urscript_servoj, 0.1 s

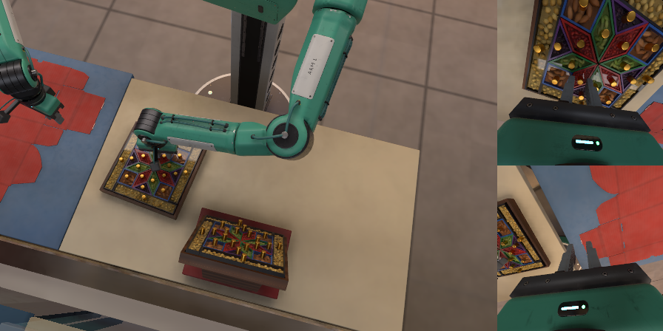R joints 83 66 -107 103 -98 68 -136, 531 -406 152, 0 0 -100, -8 -100 0, 24. L joints 67 4 -103 83 68 -74 100, 491 -96 53, 0 0 -100, 26 -96 0, 22. Torso joints 789. Base. Camera 806 247 1139, -33 -7 -94, -35 93 5
servoj([1.4559, 1.1437, -1.8747, 1.7909, -1.7153, 1.1795, -2.3801]) # right
rq_move(200) # right
servoj([1.1746, 0.0616, -1.7985, 1.4419, 1.1896, -1.2874, 1.7493]) # left
rq_move(203) # left
set_torso([0.789])
set_base([0.000, 0.000, 0.0000])

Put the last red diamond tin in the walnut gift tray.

servoj([1.1740, 0.0612, -1.7987, 1.4411, 1.1892, -1.2866, 1.7491]) # left
rq_move(200) # left
set_base([0.000, 0.000, 0.0002])
